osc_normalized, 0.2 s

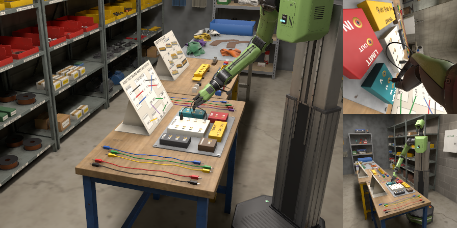R 335 -390 872, 47 -50 -73, 77 63 6, 2, tips 13 35 125, 16 58 126, 7 45 62, -10 43 56. Base. Camera 1397 1280 1676, -44 -80 -40, -88 48 1

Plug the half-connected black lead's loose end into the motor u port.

[-0.002, -0.005, -0.016, 0.000, 0.000, 0.000, 1.00, 0.002, 0.018, -0.011, 0.008, -0.021, -0.012, 0.000, 0.000, 0.000, 0.000, 0.000, 0.000, 0.000, 0.000, 0.000]
